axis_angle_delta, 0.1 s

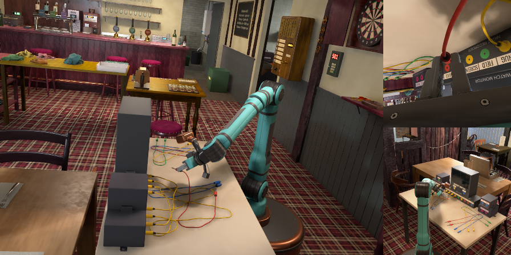R 603 180 75, 46 -58 -67, 79 62 -1, 12. Camera 1056 1527 767, -32 -89 -32, -95 30 12

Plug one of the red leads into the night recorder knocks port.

position: 2.2 -4.7 0.0; rotation: -0.02 -0.03 1.00 14.0; gripper: 0.0
